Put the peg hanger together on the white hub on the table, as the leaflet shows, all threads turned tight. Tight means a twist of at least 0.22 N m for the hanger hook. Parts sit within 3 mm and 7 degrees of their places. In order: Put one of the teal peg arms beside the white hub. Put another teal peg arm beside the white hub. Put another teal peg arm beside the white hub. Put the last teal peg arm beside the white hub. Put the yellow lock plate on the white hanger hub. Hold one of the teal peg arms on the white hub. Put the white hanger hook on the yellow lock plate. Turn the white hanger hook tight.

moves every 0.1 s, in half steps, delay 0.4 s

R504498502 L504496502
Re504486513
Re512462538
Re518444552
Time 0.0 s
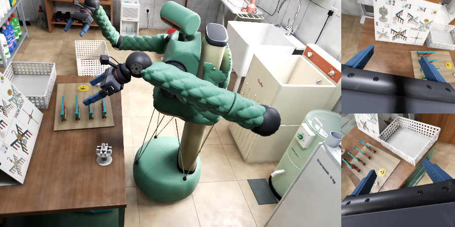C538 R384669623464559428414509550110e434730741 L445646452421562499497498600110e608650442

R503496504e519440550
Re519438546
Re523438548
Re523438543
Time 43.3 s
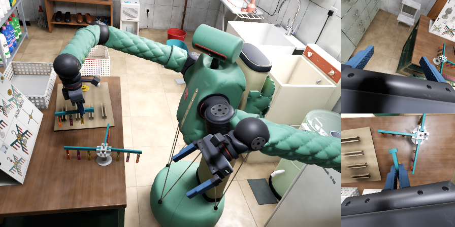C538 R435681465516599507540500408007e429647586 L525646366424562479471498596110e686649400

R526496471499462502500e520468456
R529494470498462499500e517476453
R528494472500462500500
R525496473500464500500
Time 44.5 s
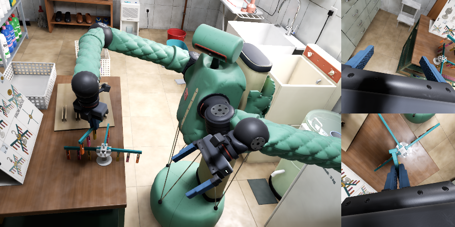C538 R452681444505598517595500470007e436638561 L525646366424562479471498596110e686648400

R514546487498482499500
R507538495
R504520502499498502500
R503506504
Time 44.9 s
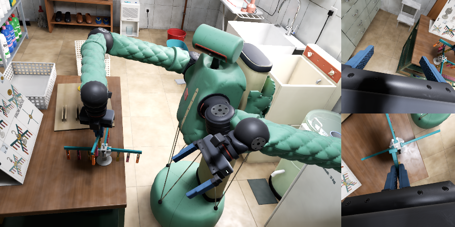C538 R457685437500598518600500497007e438642553 L525646366424562479471498596110e686648400

hold
hold
R502516501
R501538503
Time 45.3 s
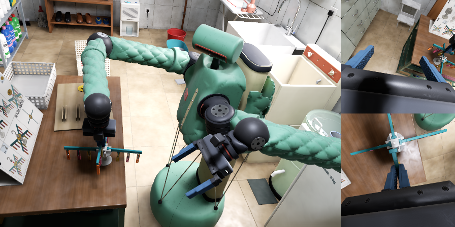C538 R459694435499598517600500506007e437646551 L525646366424562479471498596110e686648400

R501560503
R499566502
R501558503
R503540504
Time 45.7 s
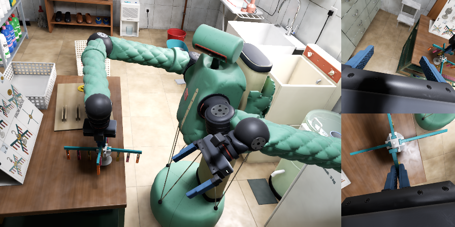C538 R459695435499599517600500506007e437646550 L525646366424562479471498596110e686648400

R503518504
hold
hold
R502500501
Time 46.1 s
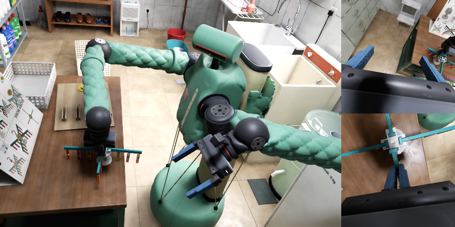C538 R458709435499598517600500506007e435654550 L525646366424562479471498596110e686648400

R502502501
R502504501
R501506503
R503510504
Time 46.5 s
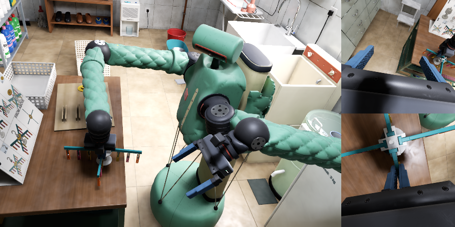C538 R459712435499599517600500506007e435655550 L525646366424562479471498596110e686649400

R501514503
R501518503
R502518501
R504510502
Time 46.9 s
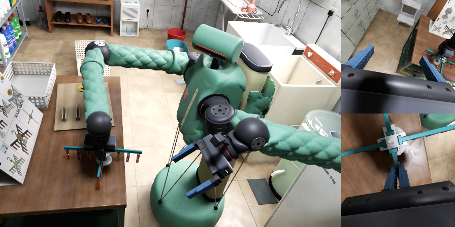C538 R459714435499599517600500506007e435656550 L525646366424562479471498596110e686648400

hold
hold
R501498503
R501498503500500500537
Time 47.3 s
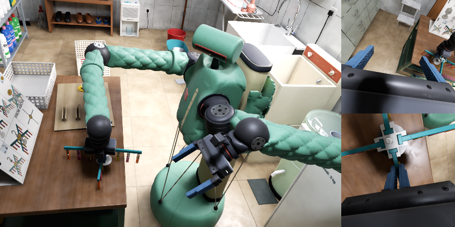C538 R459718435499599517600500506007e434658550 L525646366424562479471498596110e686648400

hold
hold
hold
hold
hold
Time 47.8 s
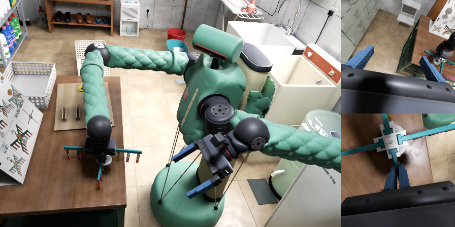C538 R459718435499598517600500506011e434658550 L525646366424562479471498596110e686648400

R501494503
R501476503
R500452504e507476495
R498432517500510500500e506464505
R492426534503520499500e502464519
R485444551505530498500e495474531
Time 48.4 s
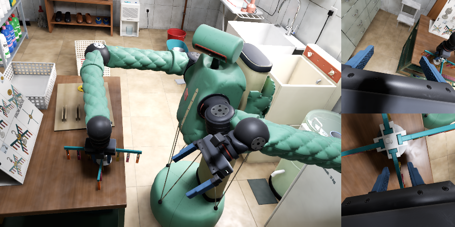C538 R459717435499598517600500506044e434658550 L525646366424562479471498596110e686649400

R482468561505536498500
R482486565505538498500
R483492563505538498500
R484498562507538499500
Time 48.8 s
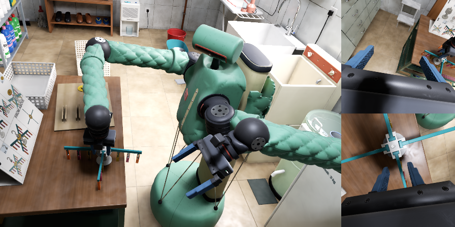C538 R458706438500598518600500499044e435651553 L525646366424562479471498596110e686649400

R483500563507540499500
R483500563506538496500e490500551
R481502562505538496500e490500554
R481502562505538496500e491502556
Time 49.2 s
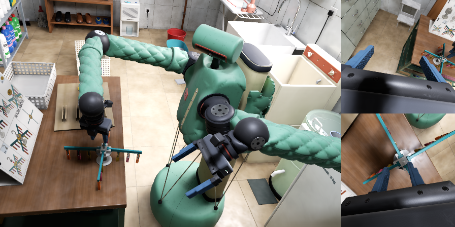C538 R453702453507597521595500468044e431649568 L525646366424562479471498596110e686648400

R484502562505538496500
R485502560505538496500
R483502559505538496500
R481502562505538496500
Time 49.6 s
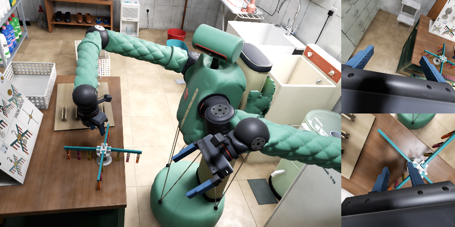C538 R449702464515596522584500446044e429648578 L525646366424562479471498596110e686649400

R481500562505538496500e498504564
R484502562503538495500e501502564
R484500557503538495500e503502564
R483502559503538495500
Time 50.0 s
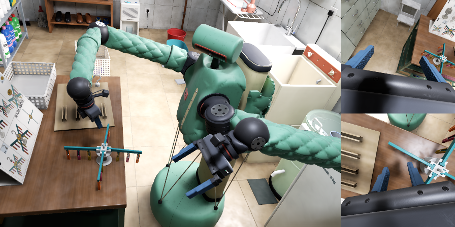C538 R445704478525595519563500422044e427650596 L525646366424562479471498596110e686649400

R483500559503538495500
R481502560501540494500
R481502560501538494500
R481502560501538494500e513510572
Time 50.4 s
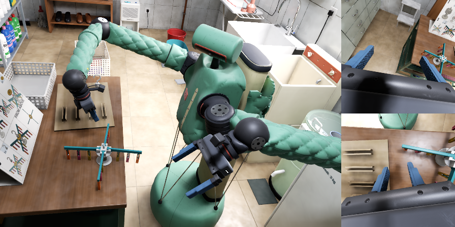C538 R441704489532594514541500409044e428649608 L525646366424562479472498596110e686649400

R482500556501538494500e516504569
R482500556498538495500e518508570
R482502558498538495500e521512574
R481502560499538493500e522514574
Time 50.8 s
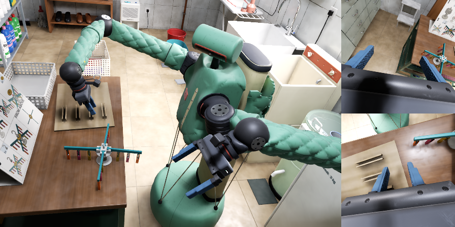C538 R437705502539592505514500401044e429652624 L525646366424562479472498596110e686649400

R481502560499538493500e525514574
R480502557498538495500e528508568
R478502556498538495500
R480500557497538496500
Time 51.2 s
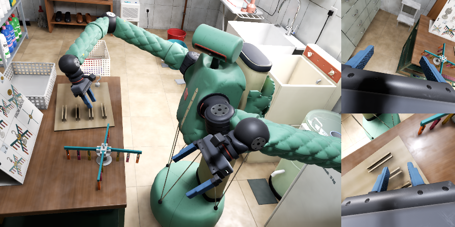C538 R433706513543590493485500401044e434653641 L525646366424562479472498596110e686649400

R480502557496540495500
R480502557496538495500
R477502558496538494500
R475502557496538495500e543508565
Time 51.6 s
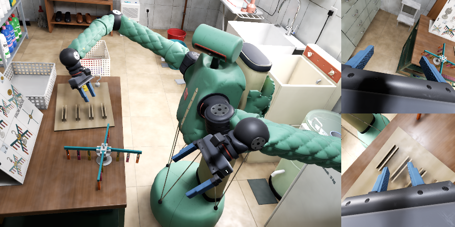C538 R428707525543588480458500409044e440655657 L525646366424562479472498596110e686649400

R477502558496538495500
R478500556497538496500
R477502558496538498500
R475502557495538497500
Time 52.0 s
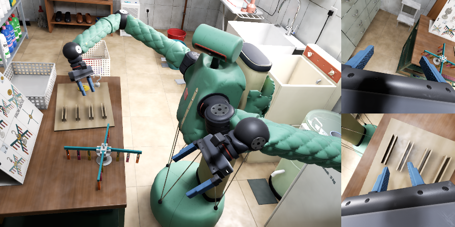C538 R423708537538586466434500425044e449659673 L525646366424562479472498596110e686649400

R476502560495538497500
R476502560494538499500e552508552
R474502559494538499500
R474502559494538499500
